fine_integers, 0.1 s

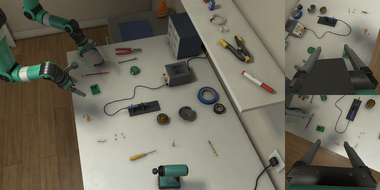R 242 -156 254, 27 34 -90, 62 -78 -11, 80. L 289 62 187, 56 -34 -75, -67 -72 -17, 80. Base. Camera 632 -939 1346, -6 58 -82, 100 10 0
24160,-15579,25435,-27006,-8995,-5503,8000,28855,6246,18727,26178,-11325,10547,8000,0,0,0

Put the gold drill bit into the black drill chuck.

24171,-15563,25435,-27006,-8997,-5480,8000,28880,6308,18737,26175,-11327,10545,8000,6343,-961,-505
